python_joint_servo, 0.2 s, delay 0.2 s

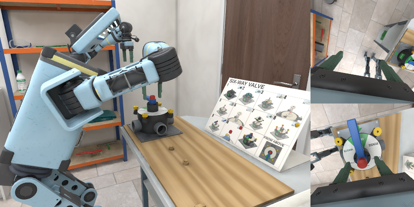R joints 140 35 -93 112 110 -92 -8, 436 -124 192, 0 1 -100, 100 -10 0, 70. L joints 154 48 -93 85 -67 115 -138, 489 318 345, 0 0 -100, 0 -100 0, 110. Torso joints 388. Base. Camera -23 -1013 442, 45 85 -28, 88 -48 -3
right.servo_j([2.450, 0.608, -1.622, 1.947, 1.926, -1.607, -0.136])
right.gripper.move(0.070)
left.servo_j([2.695, 0.836, -1.626, 1.485, -1.162, 2.008, -2.411])
left.gripper.move(0.110)
torso.move(0.388)
base.move(0.000, 0.000, 0.000)

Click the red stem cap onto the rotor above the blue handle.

right.servo_j([2.482, 0.608, -1.589, 1.925, 1.968, -1.651, -0.143])
left.servo_j([2.696, 0.836, -1.626, 1.486, -1.161, 2.008, -2.410])
